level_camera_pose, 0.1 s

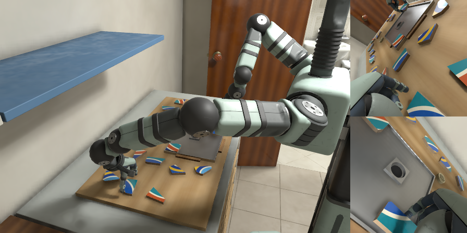R 192 589 1023, 19 98 -6, -87 19 46, 18, tips 12 19 104, 12 60 105, 6 37 53, -9 36 47. L -152 594 686, 0 100 0, -34 0 -94, 53, tips 12 5 104, 13 -84 105, 5 -36 62, -9 -34 55. Base. Camera 639, 0 46 89, 100 0 0
R548647506519598494413519546018t500500500i500500500m500500500r500500500 L462648421500600500466500406053t500500500i500500500m500500500r500500500 B500500500

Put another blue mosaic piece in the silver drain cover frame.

R548648506519598493412520544003t501514497i502487497 L462650421
